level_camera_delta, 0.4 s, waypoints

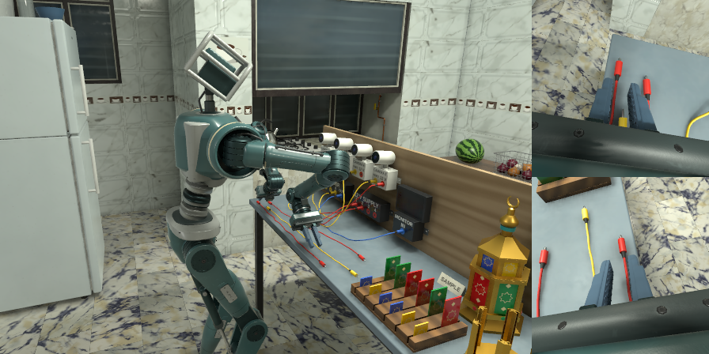R 177 608 1205, 29 62 -73, -93 1 -36, 21. L -13 610 1693, -26 61 75, 94 -1 34, 21. Base. Camera 663, 0 29 96, 100 0 0

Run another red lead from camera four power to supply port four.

R505506486 L494506514500498500500 B500500500
